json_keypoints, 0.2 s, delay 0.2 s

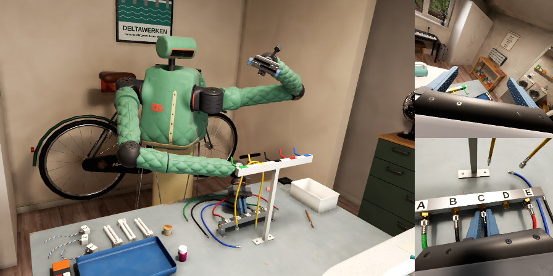R 512 499 44, 62 26 -74, 62 -74 25, 12. L 448 503 685, 99 -11 -7, -9 -95 29, 110. Camera 1735 473 784, -94 -13 -31, -16 98 8
{"right": {"points": [437.8, 466.8, 132.7, 502.0, 510.5, 39.8, 521.9, 486.6, 47.9]}, "left": {"points": [328.8, 516.9, 694.1, 442.0, 441.5, 704.5, 453.3, 565.3, 666.5]}}

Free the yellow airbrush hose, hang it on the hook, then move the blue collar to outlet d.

{"right": {"points": [434.6, 467.2, 131.8, 502.2, 506.0, 39.6, 518.9, 486.0, 47.4]}, "left": {"points": [329.0, 515.4, 694.4, 442.2, 440.0, 704.8, 453.6, 563.8, 667.0]}}
